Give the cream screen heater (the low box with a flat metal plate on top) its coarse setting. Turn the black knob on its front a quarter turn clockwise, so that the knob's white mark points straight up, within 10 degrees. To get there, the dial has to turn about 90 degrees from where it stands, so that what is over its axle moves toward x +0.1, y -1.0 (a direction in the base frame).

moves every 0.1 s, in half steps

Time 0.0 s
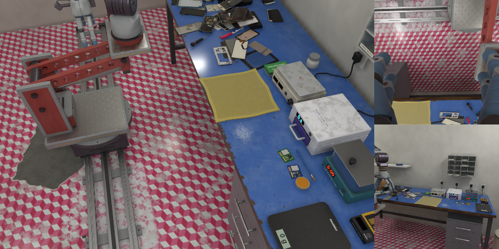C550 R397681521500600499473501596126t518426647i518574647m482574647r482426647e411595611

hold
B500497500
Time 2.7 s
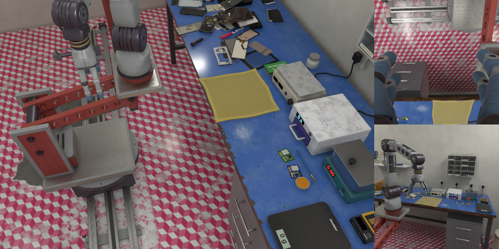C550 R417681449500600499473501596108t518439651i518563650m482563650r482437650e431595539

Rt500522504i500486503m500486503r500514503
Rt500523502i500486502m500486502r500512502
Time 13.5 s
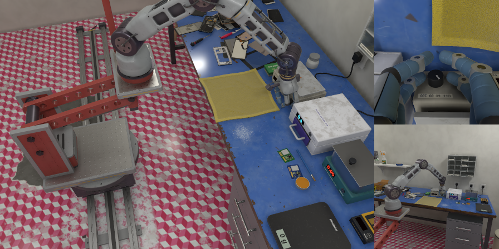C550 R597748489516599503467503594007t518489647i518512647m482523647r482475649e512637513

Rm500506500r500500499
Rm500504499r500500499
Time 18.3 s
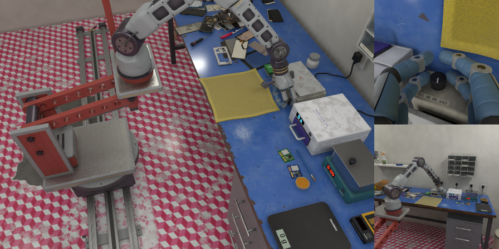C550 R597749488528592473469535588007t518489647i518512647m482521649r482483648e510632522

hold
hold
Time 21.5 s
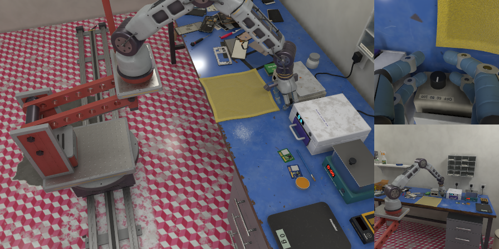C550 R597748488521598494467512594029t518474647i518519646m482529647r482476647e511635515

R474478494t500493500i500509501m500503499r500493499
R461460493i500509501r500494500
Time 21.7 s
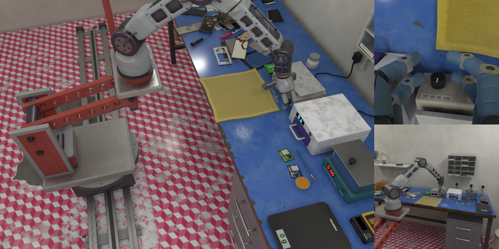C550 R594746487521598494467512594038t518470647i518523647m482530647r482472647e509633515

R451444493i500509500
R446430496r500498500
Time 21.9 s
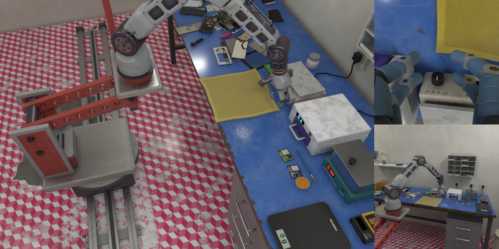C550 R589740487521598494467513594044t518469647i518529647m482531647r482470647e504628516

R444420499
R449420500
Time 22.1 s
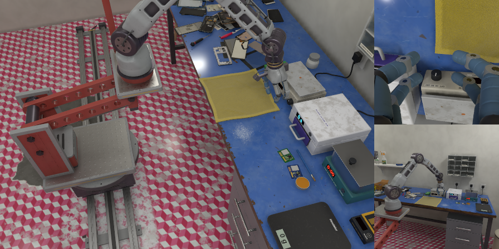C550 R584734487521598494467513594045t518469647i518530647m482531647r482469647e498622517

R455428500
R469450501
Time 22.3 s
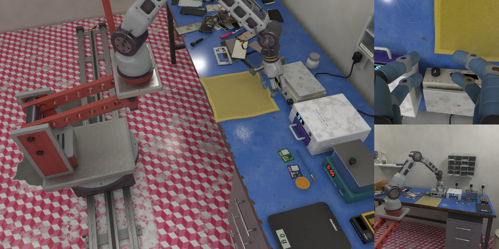C550 R579725487521598494467513594046t518469647i518531647m482531647r482469647e492617518

R485474499
hold
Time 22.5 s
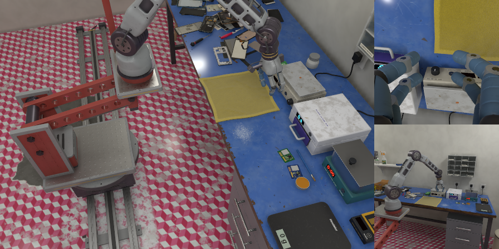C550 R578723487521598494467513594046t518469647i518531647m482531647r482469647e490615519

R500500500
hold
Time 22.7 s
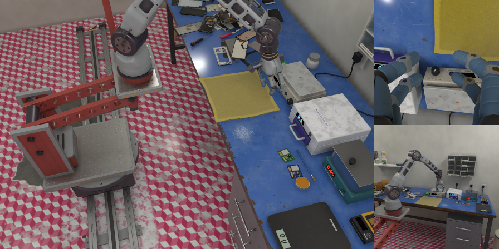C550 R578723487521598494467512594046t518469647i518531647m482531647r482469647e490615519

hold
hold
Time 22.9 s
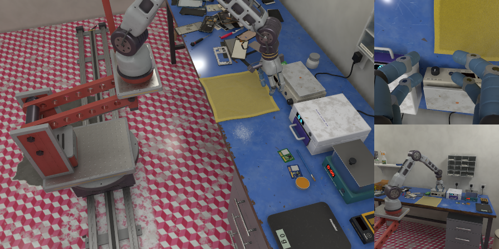C550 R578723487521598494467512594046t518469647i518531647m482531647r482469647e490615519

hold
hold
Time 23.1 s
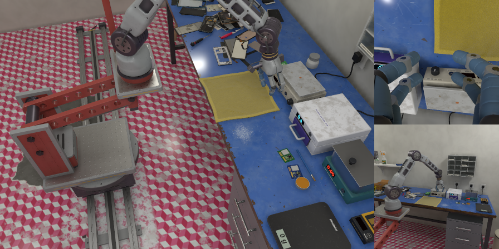C550 R578723487521598494467512594046t518469647i518531647m482531647r482469647e490615519

hold
hold
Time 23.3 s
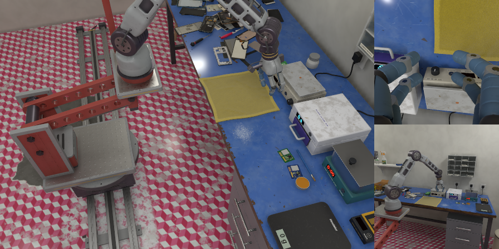C550 R578723487521598494467512594046t518469647i518531647m482531647r482469647e490615519

done
